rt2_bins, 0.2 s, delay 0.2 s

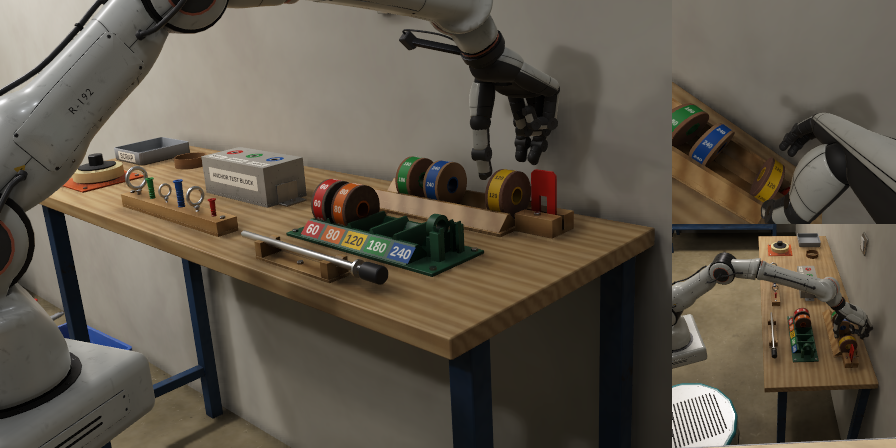R 780 -368 110, 0 1 -100, 94 -34 0, 91, tips 21 10 177, 34 123 178, 9 123 178, -14 57 94, -31 55 85. Base. Camera -441 -742 417, 83 48 -30, 47 -88 -9

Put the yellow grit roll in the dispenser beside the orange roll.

0 129 129 115 127 128 128 94 128 131 128 129 126 128 129 126 128 128 128 128 128 128 128 128 128 128
